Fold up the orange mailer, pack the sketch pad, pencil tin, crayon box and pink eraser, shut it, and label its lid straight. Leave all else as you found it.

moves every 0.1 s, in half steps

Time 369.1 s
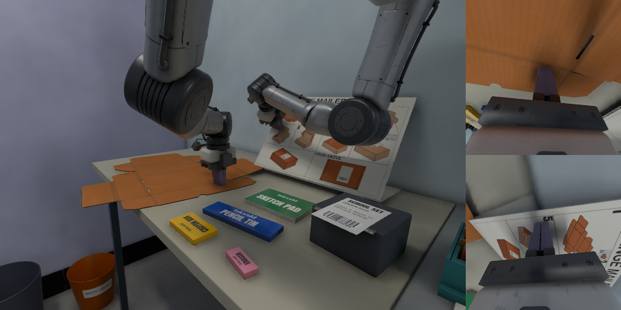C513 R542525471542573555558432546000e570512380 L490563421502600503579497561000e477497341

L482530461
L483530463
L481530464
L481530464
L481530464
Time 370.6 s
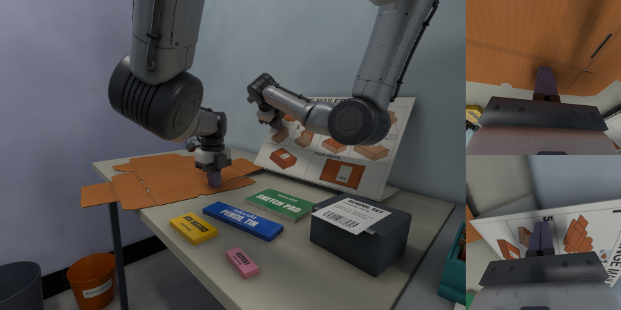C513 R542525471541573555558433546000e570512380 L486563417502600503579497561000e474499336

hold
hold
hold
hold
hold
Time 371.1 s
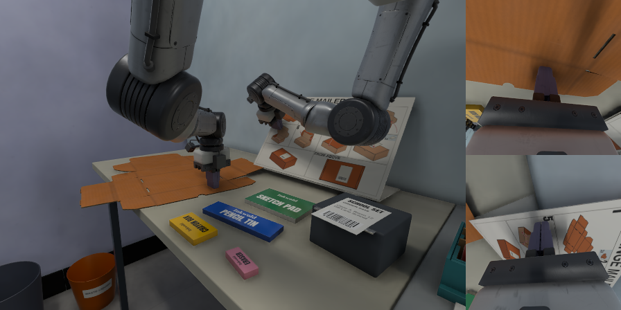C513 R542525471541573555558433546000e570512381 L486563416502600502579497561000e473499336

hold
L488530470
L486530468
L485530467
L483530467
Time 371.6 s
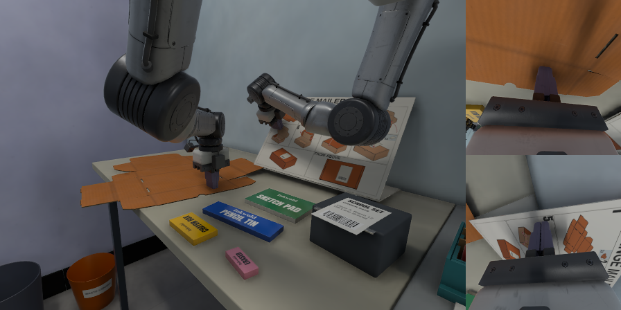C513 R542525471541573555558432546000e570512381 L485563416502600502579497561000e473499335

L483530465
L483530463
L481530464
L481530464
L478530462
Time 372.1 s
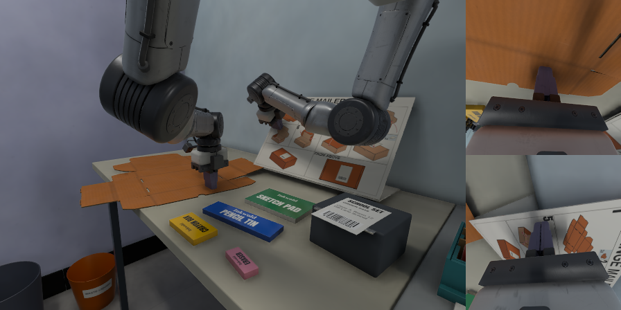C513 R542525471541573555558433546000e570512381 L484563415502600503579496561000e472499334

L478530462
L478530462
L478530462
L478530462
L478530462
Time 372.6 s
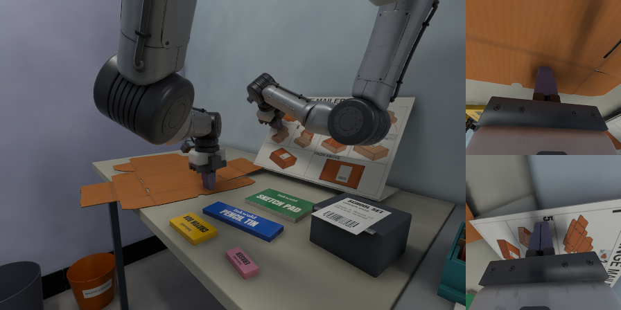C513 R542524471541573555558433546000e570512381 L483563414503600503579496561000e471499332

L478530462
L478530462
L478530460
L478530460
L478530462
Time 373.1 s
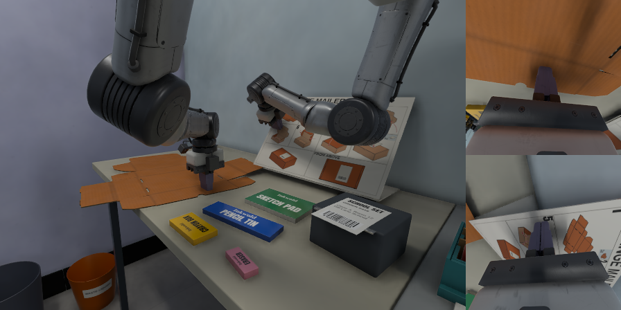C513 R542524471541573555558433546000e570512381 L481563412503600503579496561000e470500331

L478530462
L478530462
L478530462
L478530462
L478530462
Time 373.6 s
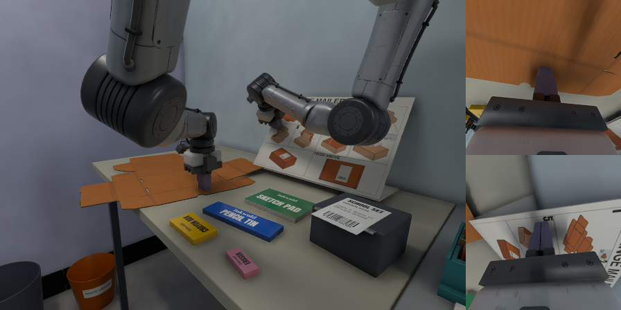C513 R542524471541573555558433546000e570512381 L480563411502600503579496561000e469500329

L478530462
L478530462
L478530460
L478530460
L478530460
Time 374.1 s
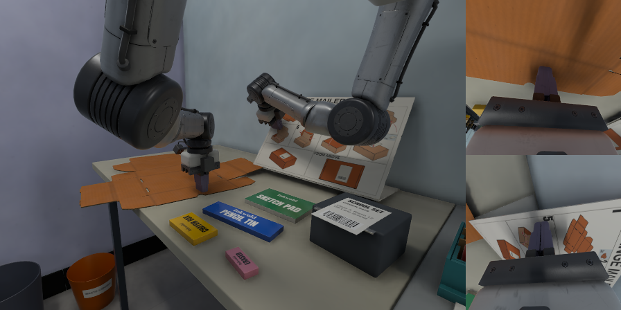C513 R542524471541573555558433546000e570512380 L478563409502600503579496561000e468500328

L480530462
L480530462
L478530462
L478530462
L478530462
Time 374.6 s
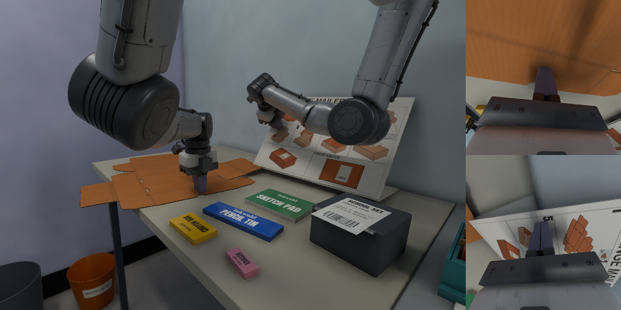C513 R542524471541573555558433546000e570512380 L477563408503600503579496561000e467500326

L478530460
L478530460
L478530460
L478530460
L478530462
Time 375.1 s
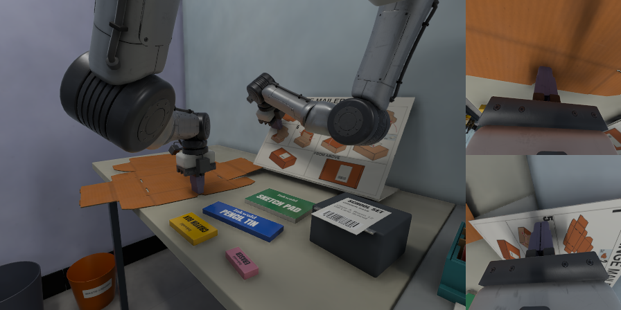C513 R542524471541573555558433546000e570512380 L476563407503600503579496561000e466500325

L478530462
hold
hold
hold
L491530471495500503500
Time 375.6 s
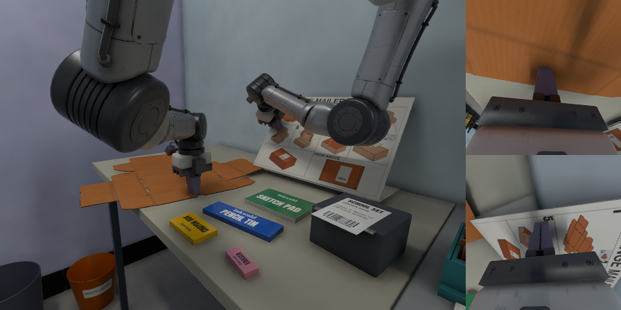C513 R541525471541573555558433546000e570512381 L473563405502600502579497561000e465500324

hold
hold
hold
L495530472
L493530471
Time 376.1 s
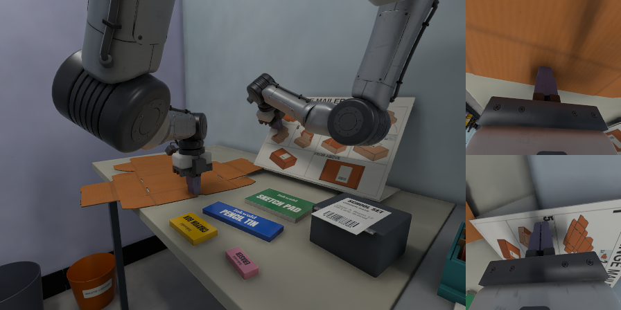C513 R542525471541573555558433546000e570512381 L473563405502600502579498561000e465500324

L490530469
L487530466
L487530464
L484530463e488500486
L482530461
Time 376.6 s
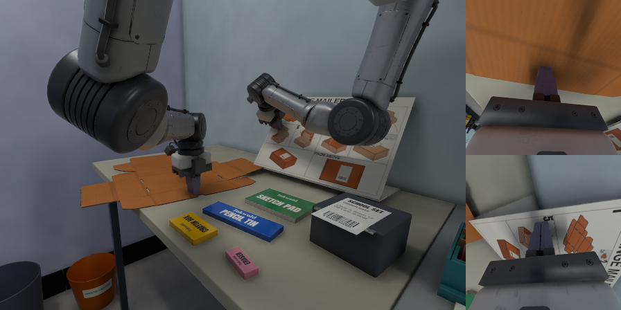C513 R542525471541573555558433546000e570512380 L473563405502600503579496561000e464500323

L480530460
L480530460
L477530458
L475530457
L475530457
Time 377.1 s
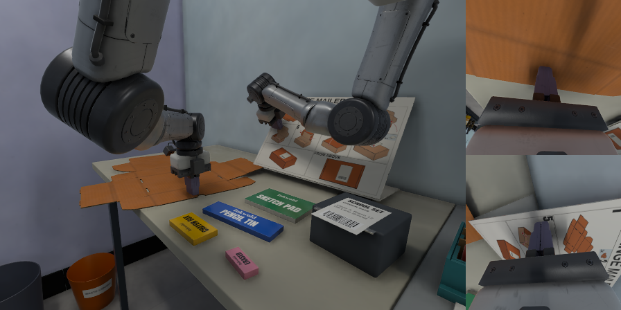C513 R542524471541573555558433546000e569512380 L473563404503600503579495561000e463500322

L472530455
L472532455
L472532453
L472532453
L470532454
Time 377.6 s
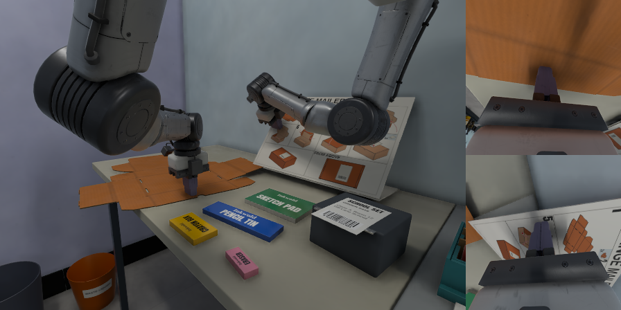C513 R541524471541573555558433546000e569512380 L471563403503600504579495561000e462500320

L469532452
L469532452
L469532450
L469532450
L469532450
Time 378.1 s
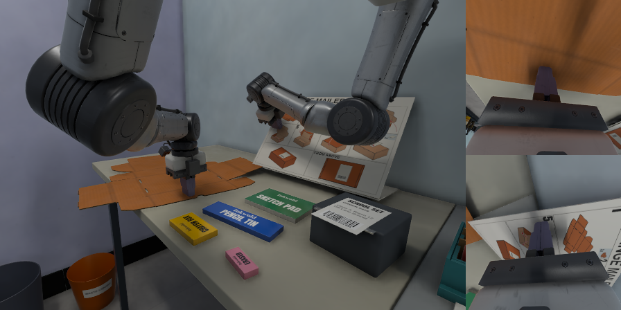C513 R541524471541573555558433546000e569512380 L470563402504600504579495561000e461500319

L469532450
L469532450
L475532457
L480532462
L480530460
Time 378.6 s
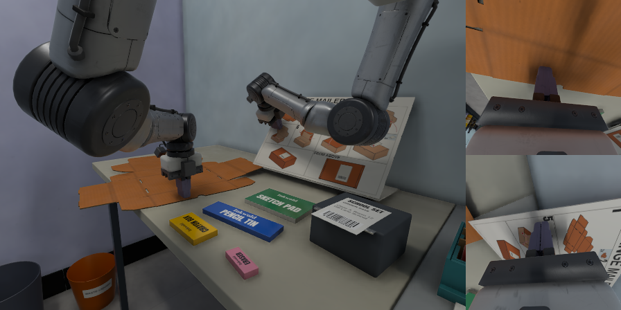C513 R541524471541573555558433546000e569512380 L468563399503600503579496561000e460500317

L477530458
L477532458
L478532460
L477532458
L477532456
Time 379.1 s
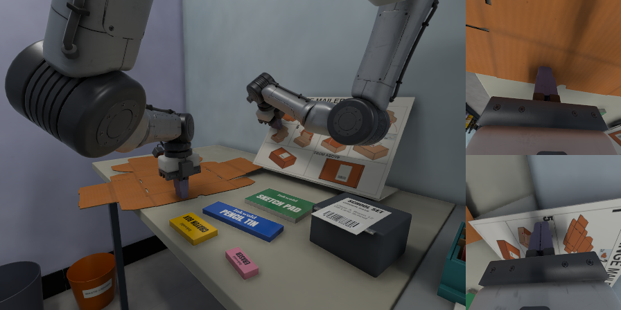C513 R541524471541573555558433546000e569512380 L466563398503600503579496561000e459500316

L477532456
L477532456
L477532456
L476532454
L474532453
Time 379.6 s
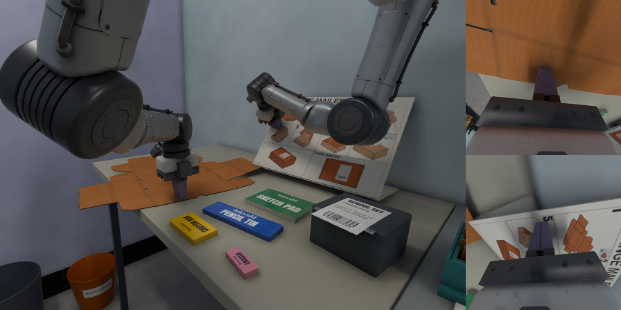C513 R541524471541573555558433546000e569512380 L465563397503600504579495561000e458500315

L472532453
L471532452
L471532450
hold
hold
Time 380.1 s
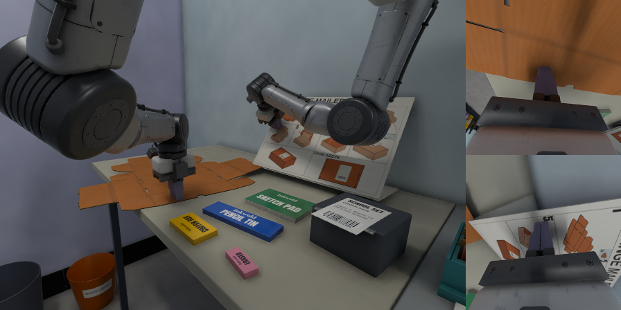C513 R541524471541573555558433546000e569512380 L463563395503600503579496561000e457500313

hold
hold
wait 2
L483530463
L482530461
L480532460
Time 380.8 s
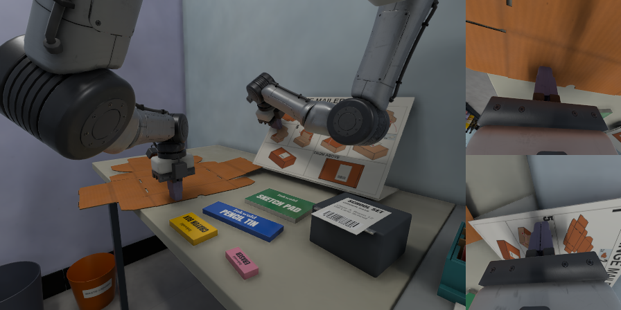C513 R541524471541573555558433546000e569512380 L463563395502600503579496561000e457500313

L479532458
L477532458
L477532456
L477532456
L474532455
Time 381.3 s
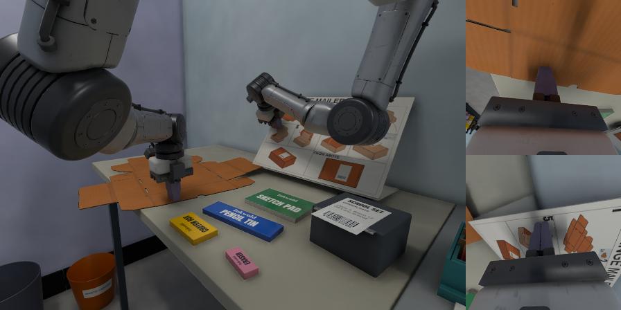C513 R541524471541573555558433546000e569512380 L462563394503600503579496561000e456499311

L474532455
L477532456
L479532458
L477532456
L477532456
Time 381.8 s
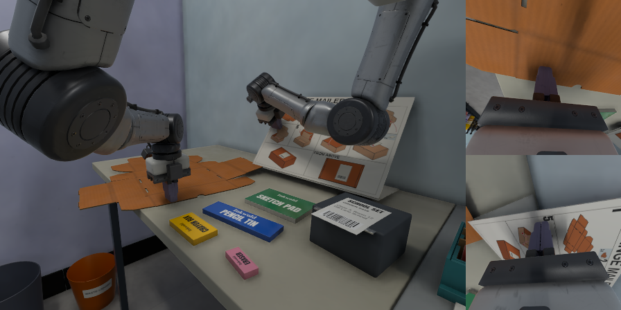C513 R541524471541573555558433546000e569512380 L461563392503600503579496561000e456499310

L476532454
hold
L480532460
hold
hold
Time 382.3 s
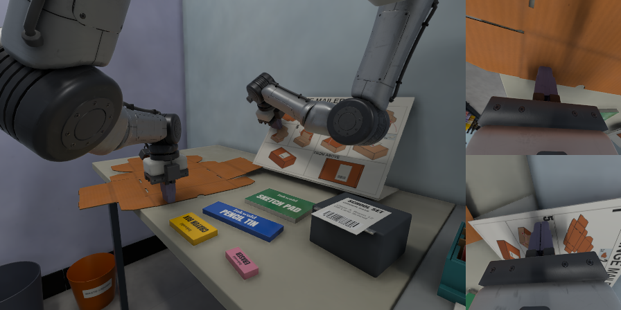C513 R541524471541573555558433546000e569512381 L459563391502600503579496561000e455499309

hold
hold
hold
hold
hold
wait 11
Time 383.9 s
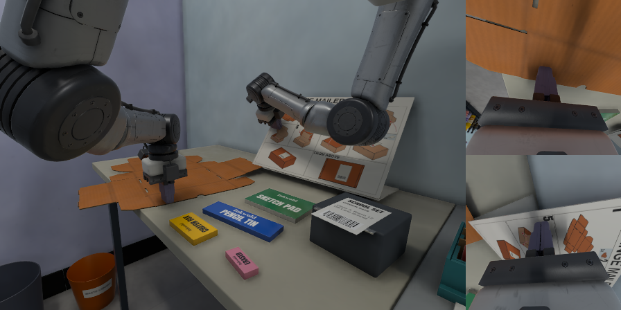C513 R541524471541573555558433546000e569512381 L459563391502600503579497561000e455499309

hold
hold
hold
hold
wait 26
L494520475
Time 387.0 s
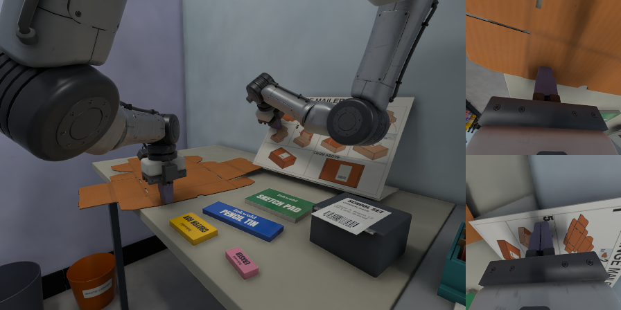C513 R541524471541573555558433546000e570512381 L458563390502600502579497561000e455499309

L498506482
L510484508497500505500
L532464544503500503500
L551464586505500505500
L560486598505500505500
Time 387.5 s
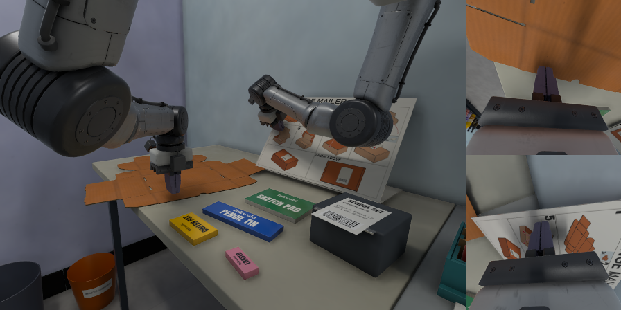C513 R543526471541573555558432546000e571512381 L463558398498600502579500561000e457499316

L568500605505500505500e548490599
L568500605505500503500
L564498606505500505500
L563504604505500505500
L559520595507500504500
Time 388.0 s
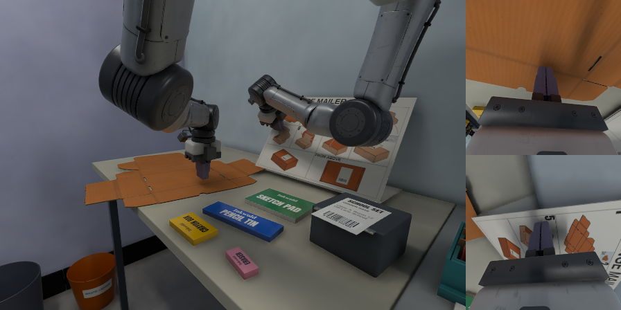C513 R543526471541573555558432546000e571512381 L479558425494600506579500561000e472494342

L548534577507500502500
L533538541
L517532510
L505528488500500500500
L506536482
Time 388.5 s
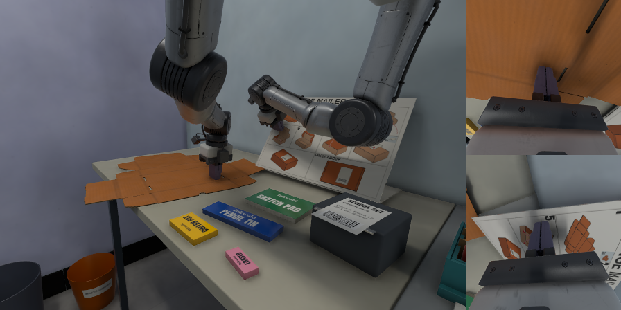C513 R543526471541573555558432546000e571512381 L485562435493599509579500561000e482489354

L504538476498500499500
L503538472495500497500
L500538467
L499538463496498499500
L496538460496498499500
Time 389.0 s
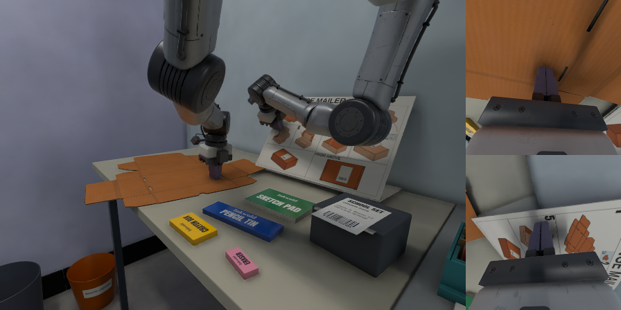C513 R543525471541573555558432546000e571512381 L486563435495600508579499561000e481490353

L494538458
L493538456494500500500
L491538455492500500500
L490538451492500500500
L488538452492500500500
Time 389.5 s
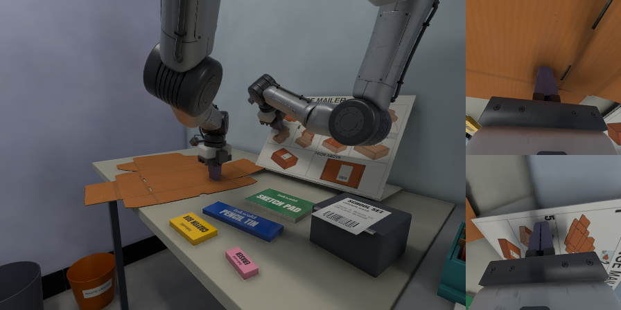C513 R543525471542573555558432546000e570512380 L485563433498600507579497561000e480492351

L487538450
L485538450492500500500
L485538450
L485538450490500502500
L483538449490500502500
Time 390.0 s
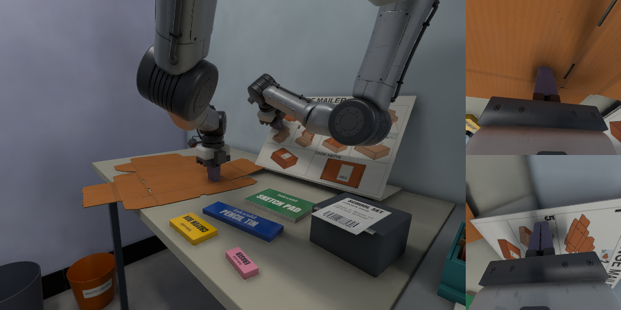C513 R543525471542573555558432546000e570512380 L485563430500600506579497561000e479493348

L483538449
L481538447490502502500
L481538447490502502500
L481538447490500502500
L479538448490500502500
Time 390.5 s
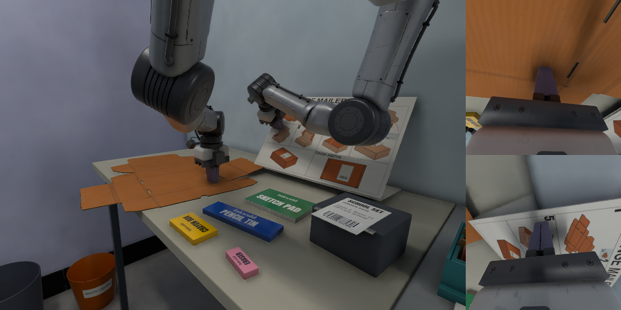C513 R542525471542573554558433546000e570512380 L484563427502600504579496561000e477494346

L479538448
L478538452
L478538454
L479538456e486504487
L479538458
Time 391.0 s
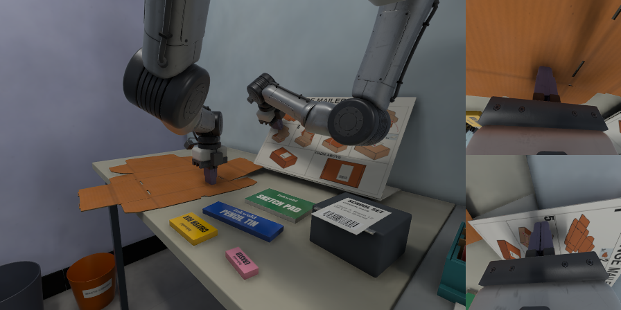C513 R542525470542573555558433546000e570512380 L483563424501600504580497560000e475495343

L477538458
L477538458
L477538458
L477538456
L477538458
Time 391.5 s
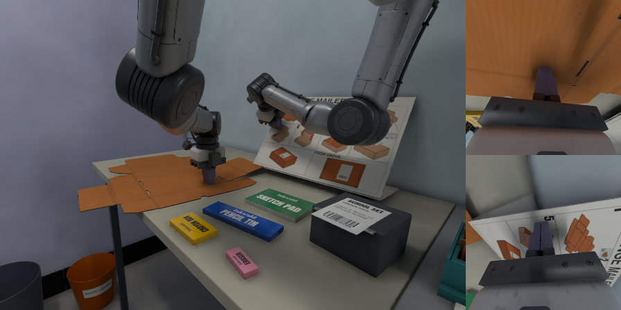C513 R542524471541573555558433546000e569512380 L482563423501600504580497560000e473495342

L477538458
L477538458
L477538458
L477538456
L477536456
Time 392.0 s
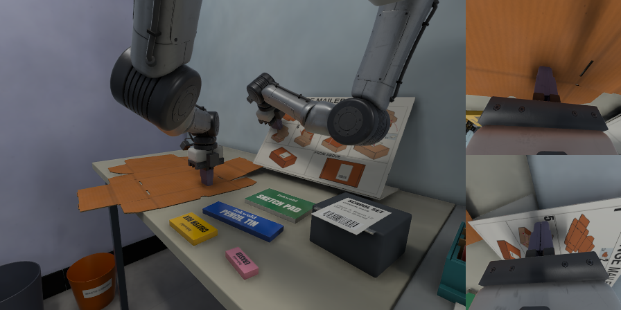C513 R542524471541573555558433546000e569512380 L480563422501600504580497561000e472496340

L477538456
L477538458
L477536458
L477536458
L479536458
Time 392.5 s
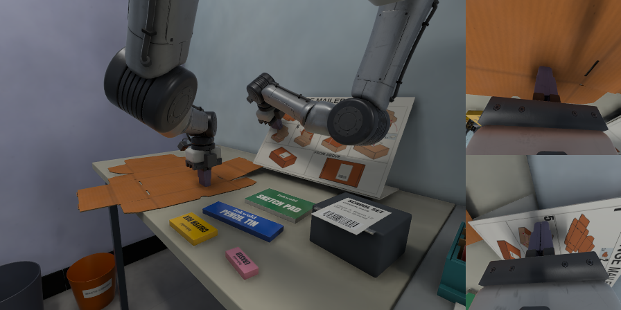C513 R541524471541573555558433546000e569512380 L479563420502600504580497561000e471496339

hold
hold
hold
hold
hold
